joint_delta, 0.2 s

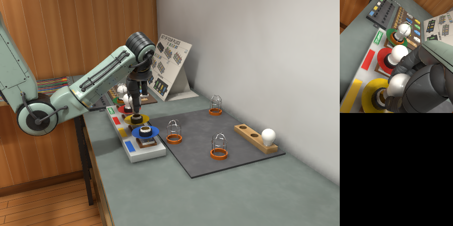R joints -14 9 113 38 -109 -60, 458 220 126, 0 0 -100, -2 100 0, 19, tips 19 37 148, 31 75 150, 8 75 149, -14 52 68. Torso joints 683. Base. Camera 419 -762 512, 15 91 -39, 98 -17 -3

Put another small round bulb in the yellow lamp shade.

R500497495498507494485t501509498i499495498m500496498r500500500 B500500500
